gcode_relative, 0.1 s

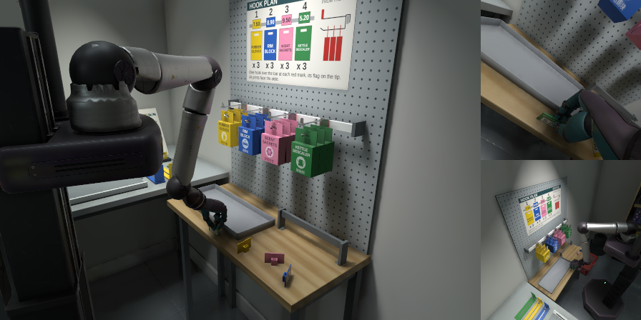R 351 288 35, 12 4 -99, 95 28 12, 0, tips 15 39 124, 24 52 125, 7 54 125, -10 40 62, -21 39 56. Base. Camera 84 -668 606, 34 89 -31, 93 -35 0

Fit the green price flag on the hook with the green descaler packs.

G91 G1 X0.3 Y-0.9 Z6.0
M100 (ring) 0.1 -0.1 -1.3
